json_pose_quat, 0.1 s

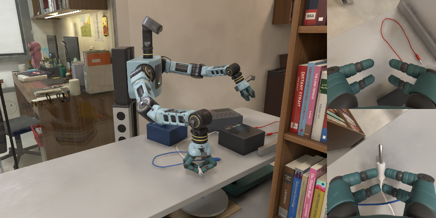R 413 -659 19, 0 0 -100, -97 -26 0, 8, tips 19 -12 108, 19 12 107, -19 7 109, -19 -8 109. L 689 38 128, 55 -16 -82, 11 -96 26, 26, tips 19 21 109, 19 -21 109, -19 -21 109, -19 22 109. Base. Camera 455 -1551 559, -19 94 -30, 98 19 -2
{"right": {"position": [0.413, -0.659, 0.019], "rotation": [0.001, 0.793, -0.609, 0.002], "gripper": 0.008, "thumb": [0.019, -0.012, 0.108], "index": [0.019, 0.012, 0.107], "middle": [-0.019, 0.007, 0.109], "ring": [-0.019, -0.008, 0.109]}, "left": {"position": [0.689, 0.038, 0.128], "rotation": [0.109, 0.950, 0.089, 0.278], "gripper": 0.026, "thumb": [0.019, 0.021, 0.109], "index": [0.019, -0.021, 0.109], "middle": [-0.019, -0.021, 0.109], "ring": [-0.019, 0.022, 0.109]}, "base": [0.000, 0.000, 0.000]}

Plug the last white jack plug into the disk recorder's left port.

{"right": {"position": [0.413, -0.641, 0.065], "rotation": [-0.004, 0.806, -0.592, 0.001], "gripper": 0.000, "thumb": [0.019, -0.008, 0.105], "index": [0.019, 0.005, 0.103], "middle": [-0.019, -0.002, 0.102], "ring": [-0.019, 0.001, 0.102]}, "left": {"gripper": 0.025, "middle": [-0.019, -0.022, 0.109]}}
